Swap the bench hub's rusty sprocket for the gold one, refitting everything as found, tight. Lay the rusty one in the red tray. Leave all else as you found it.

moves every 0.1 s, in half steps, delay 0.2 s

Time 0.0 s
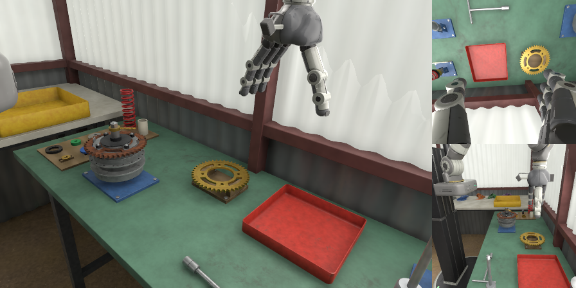C526 R539543400500600500433500575152t500408676i530590678m500590678r470590678e456424379

hold
Ri500503499r500503499
Ri500513494r500513494
Ri500520490r500520490
Ri500528483r500528483
Ri500522485r500522485
Ri500512491r500512491
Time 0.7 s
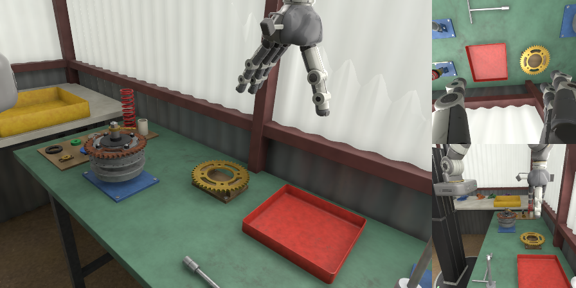C526 R539543400500600500433500575152t500408676i530606671m500590678r470606671e456424379

Ri500506495r500506495
Ri500503497r500503497
hold
Ri500502498r500502498 B495500500
Ri500504496r500504496 B485500500
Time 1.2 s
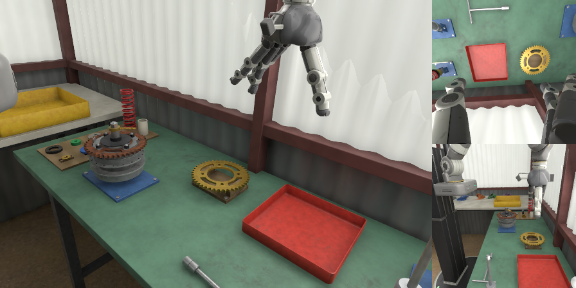C526 R539543400500600500433500575152t500407676i530623658m500590678r470623658e456424379

Ri500504496r500504496 B476500500
B478500500
Ri500504496r500504496 B489500500
hold
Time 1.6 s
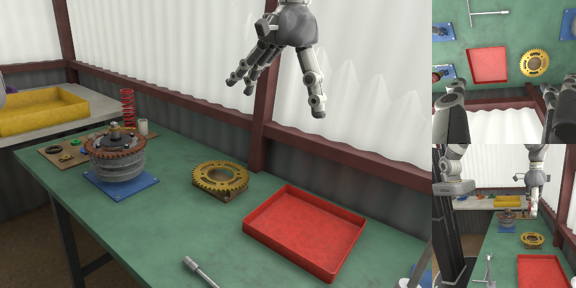C526 R535543396500600500433500575152t500407676i530622659m500590678r470622659e452424375

hold
hold
hold
hold
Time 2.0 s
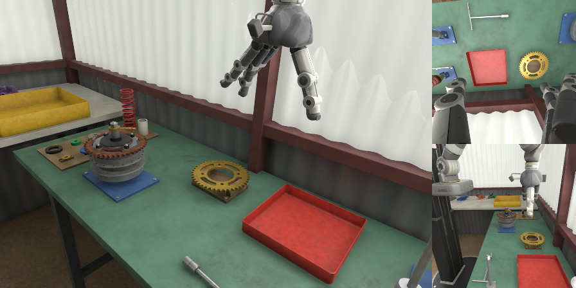C526 R533543395500600500433500575152t500407676i530622660m500590678r470622660e450424373

hold
hold
hold
R477500508
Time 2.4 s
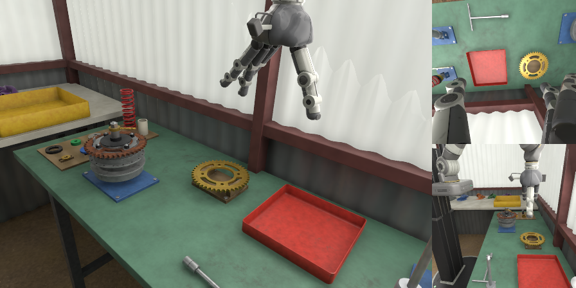C526 R533543394500600500433500575152t500407676i530622660m500590678r470622660e450424373

R453500515500498500500
R428498522
R411498526500496500500
R404500530
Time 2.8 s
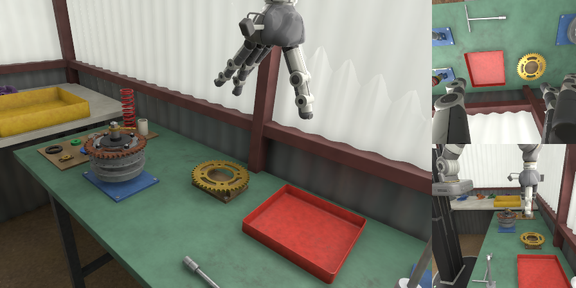C526 R529543396500600500433500575152t500407676i530622660m500590678r470622660e447421374

R401500531499496502500
R401500531499496502500
R403500531
R404502530499496502500
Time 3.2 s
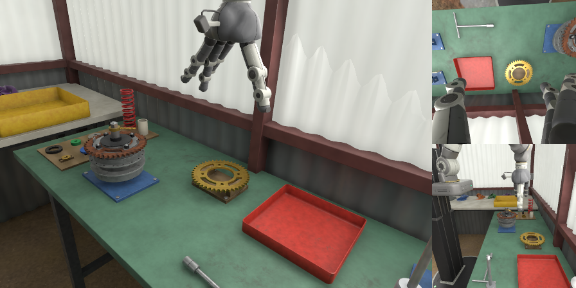C526 R510543401501600500431500573152t500407676i530622660m500590678r470622660e434413373

R404502530
R403500531500496500500
R401500531
R402500529499496502500
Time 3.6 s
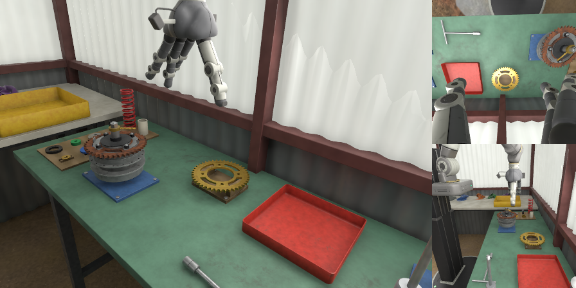C526 R485543409500600500429500571152t500407676i530622660m500590678r470622660e423407372

R404502530
R403502531501496503500
R401502531
R402500529500496500500
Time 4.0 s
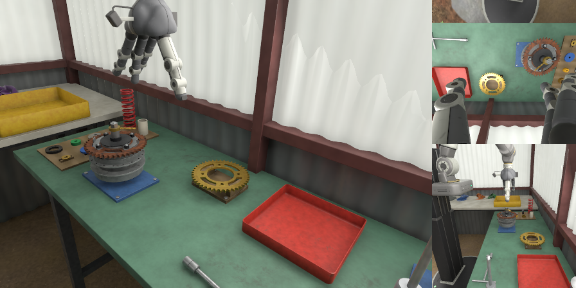C526 R463544416501600500428501569152t500407676i530622660m500590678r470622660e412403370

R404500530
R405502530499496502500
R409502527
R424500523501496503500
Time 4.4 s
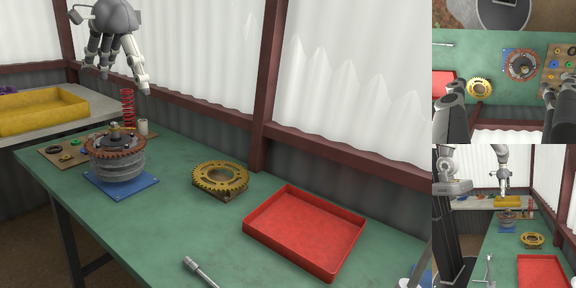C526 R441544423501600500426501567152t500407676i530622660m500590678r470622660e404401368

R445500518
R470500509
hold
hold
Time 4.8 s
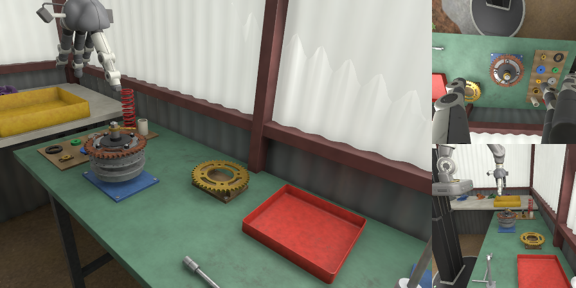C526 R426544428501600500424501565152t500407676i530622660m500590678r470622660e399400368

hold
hold
hold
Re493506497
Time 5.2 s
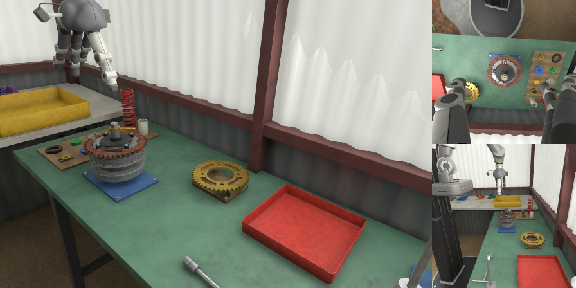C526 R423544428500600500424500565152t500407676i530622660m500590678r470622660e399400368

hold
R500498500e493512486
Re491518481
Re489522478
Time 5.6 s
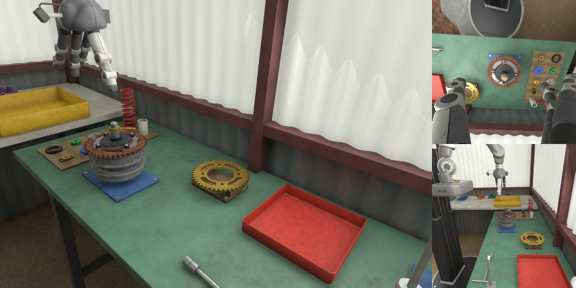C526 R423544428500600500424500565152t500407676i530622660m500590678r470622660e398401368

Re492522477
Re491526475
Re489530474
Re489532474
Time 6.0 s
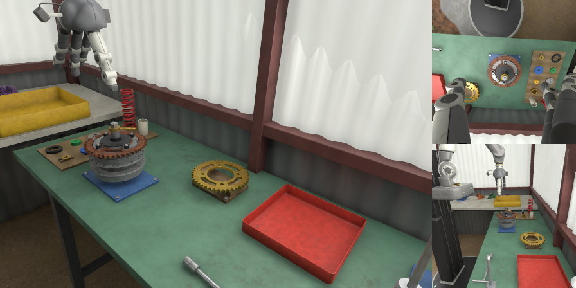C526 R423544428500600500424500565152t500407676i530622660m500590678r470622660e396405363

Re489534474
Re489536474
Re491538475
Re491538475
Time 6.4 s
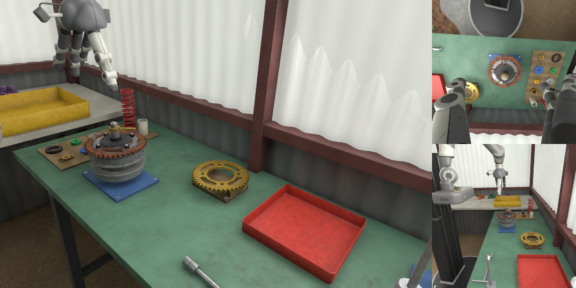C526 R423544428500600500424500565152t500407676i530622660m500590678r470622660e394413357

Re490538477
Re491538479
Re491538479
Re492540482
